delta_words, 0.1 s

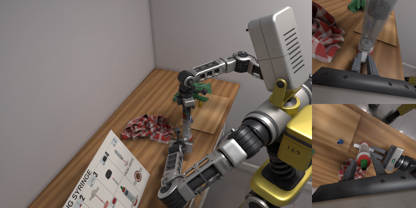R 86 868 1003, 0 100 0, 20 0 -98, 46. L 72 1011 958, 24 53 81, 96 0 -29, 17. Base. Camera 1036, -5 62 78, 100 8 0

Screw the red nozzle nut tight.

R right 0 close 19 L right 0 tipaway 0 close 17 B500500500
